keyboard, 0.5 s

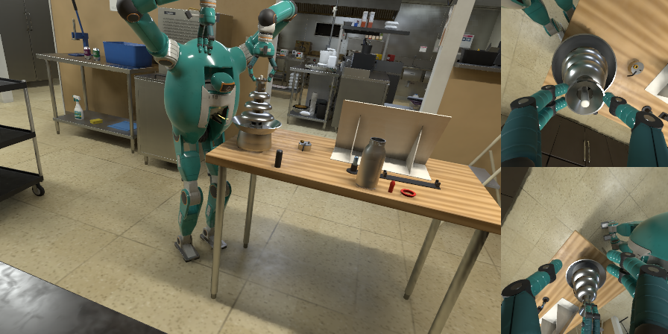R -165 85 1297, 0 100 0, -40 0 91, 66, tips 0 -42 145, 12 40 146, -12 41 147. L 64 181 1395, 1 100 -1, 99 -1 12, 49, tips 0 35 145, 12 -30 146, -12 -32 146. Base. Camera 1336, 4 40 92, 99 -10 0

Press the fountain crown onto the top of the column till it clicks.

L> r8 x15
